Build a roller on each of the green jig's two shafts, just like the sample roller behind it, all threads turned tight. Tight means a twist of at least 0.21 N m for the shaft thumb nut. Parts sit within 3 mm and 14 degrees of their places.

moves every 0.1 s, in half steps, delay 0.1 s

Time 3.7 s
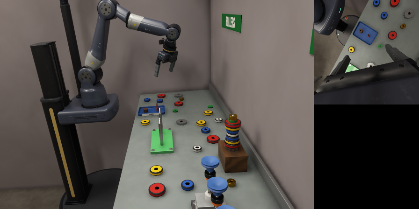C521 R501583582472593526570501571110e438494579

R554510593511526507500
R556510593512526505500
R556510591512524505500
R556510593514526505500
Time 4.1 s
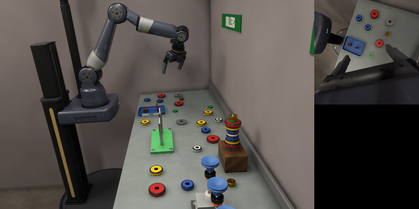C521 R513586603473589537582501557110e449500583

R554508589514524505500
R547506577510520503500
R537506562508518501500
R525504540508514501500
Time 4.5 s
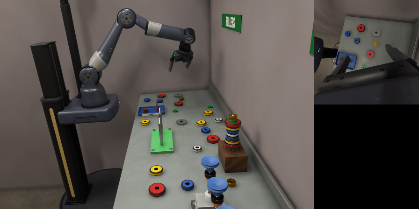C521 R524588621477585548590501543110e458507589

R516502524506508501500
R509498511
R502498504
R500498500
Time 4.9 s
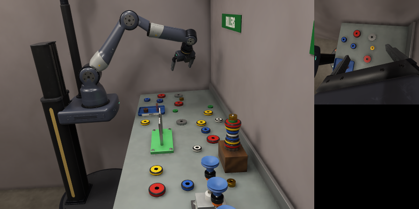C521 R527588626479583551593500538110e460509590

hold
hold
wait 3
R496498498
R494496497
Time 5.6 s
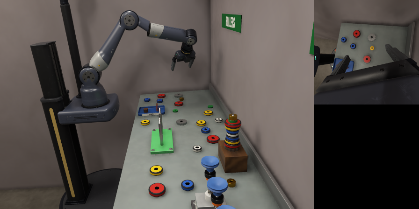C521 R528588627479583551593500538110e461509591

hold
R498498498
hold
R498502500500500500464
R495516514502500500500
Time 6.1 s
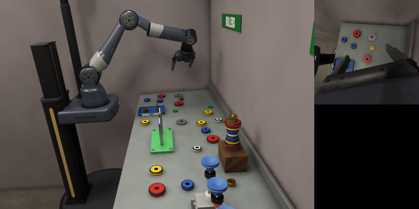C521 R527588626479583551593500538110e460509590

R493534530502498500500
R492556545504494502500
R491570557506492503500
R488578565506492503500
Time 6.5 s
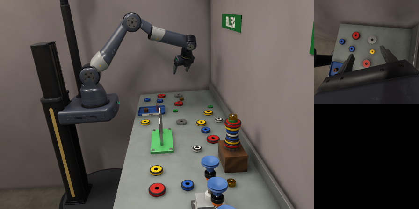C521 R526598634476582553591500541076e463512593

R488580569506494503500
R490580567506494503500
R490580565506492503500
R489572559506494501500
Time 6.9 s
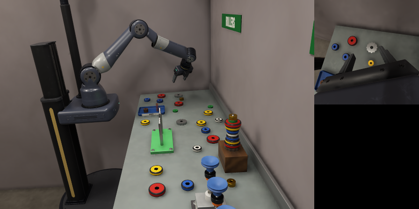C521 R524614647472579554589501545074e470522601

R492558547506496501500
R493540532504496500500
R494524520
R497510510
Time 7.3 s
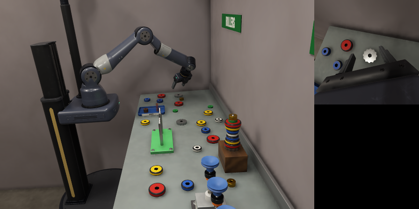C521 R523627658469577556587500549074e475531607

R498504504500500500500
R498500500
R498500500
hold
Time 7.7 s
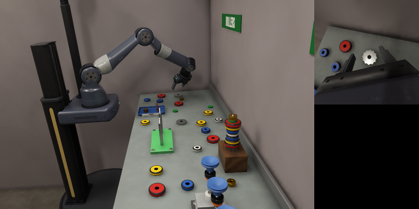C521 R523629660468577556587500549074e476533608

hold
R498520496500498500500
R498544496
R498552496500498500500
R498546498
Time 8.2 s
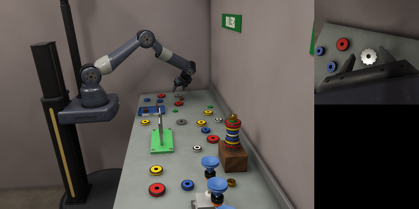C521 R523636660468577555587500550074e477536609

R498536498
R498528498
R498514498
hold
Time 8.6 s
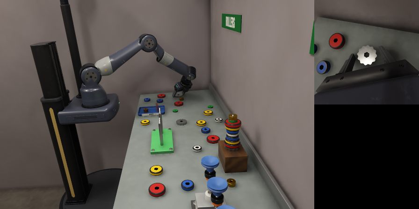C521 R522644659467577555586500550074e480542610

hold
R498498500502500500477
hold
R498500498
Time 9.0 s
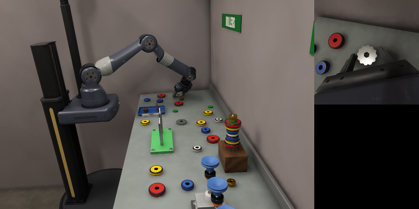C521 R522644660467576556586500550066e480543609

hold
hold
hold
R498500498500500500494
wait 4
R498476498
R497452492500502500500
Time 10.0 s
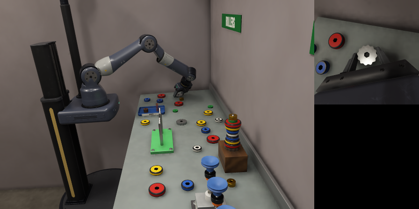C521 R522644659467576556586500550057e480543609

R490434473500508498500
R484432450500516500500
R477446426500526500500
R472464409500532500500
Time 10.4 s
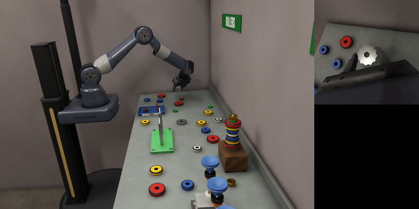C521 R520630652473577558591500542057e475531605

R470474405500532500500
R471476403500532502500
R470478405500534502500
R473478403500534500500
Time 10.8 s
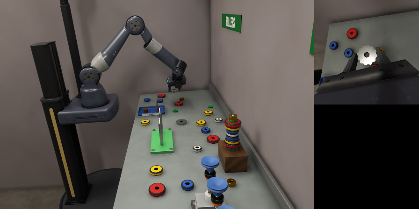C521 R514625631488576563598500518057e467516592

R471476401500534500500
R470476405500532500500
R470478405498532500500
R473478403498532500500
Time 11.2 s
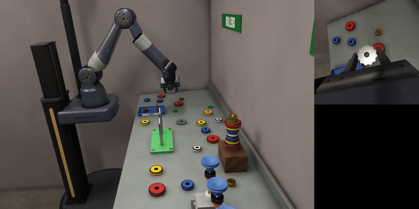C521 R508620610506576564600500491057e457506580

R473478401500534500500
R473478401500534500500
R471476399500534500500
R471478401500532502500
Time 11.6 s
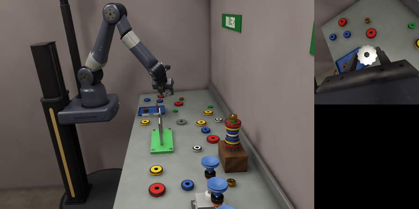C521 R501615588522576561594500466057e446500570

R471478403500532502500
R471478401500534500500
R471478401498534500500
R471476399498534500500
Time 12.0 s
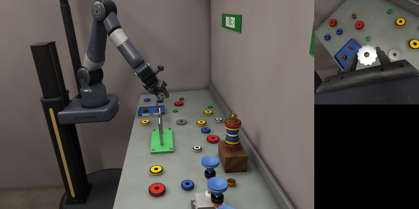C521 R495610566537576553582500443057e435495562

R471476399500534500500
R471478399500534500500
R473478401500532500500
R471476399500532502500
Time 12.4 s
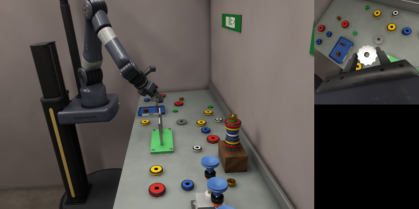C521 R488605545549576542565500424057e425493558

R471476397500534502500
R471478403498534500500
R474480411498530500500
R480486430500522500500
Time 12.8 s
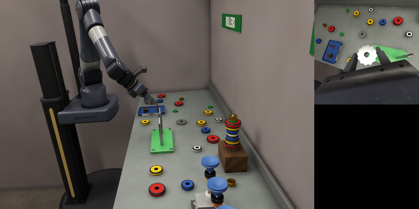C521 R482601523558577528544500410057e418492555

R488494453500516500500
R492502475500510500500
R497506490498506500500
R500506496
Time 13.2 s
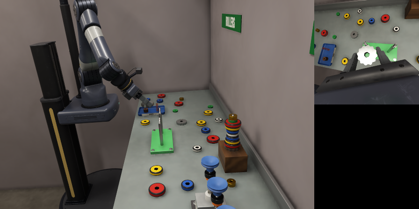C521 R479600513561576522534500406057e416493552

R500504500
hold
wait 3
R500498502
R502500504
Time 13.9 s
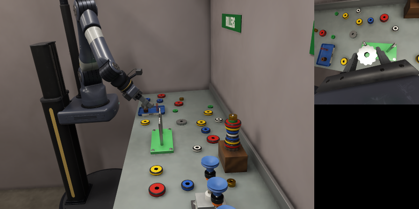C521 R479601513561577521533500406057e417493552

hold
hold
hold
R519500510
R540502520
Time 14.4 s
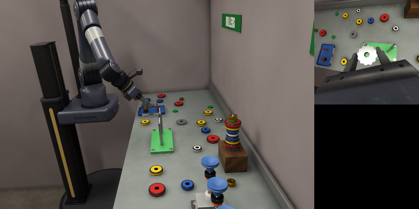C521 R480601514561577521533500406057e417493552

R554506527
R554508527
R538512519
R521520510
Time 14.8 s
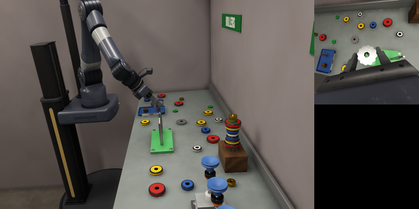C521 R491603519560577521533500406057e422494553

R508528505
R502532500
R498540500
R500544500
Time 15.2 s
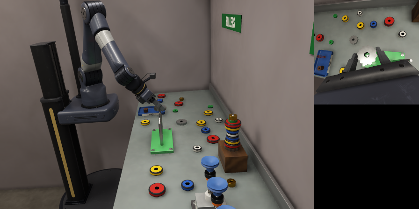C521 R493609520561577521533500406057e426496550

R500550500
R500556500
R502570502
R502580502
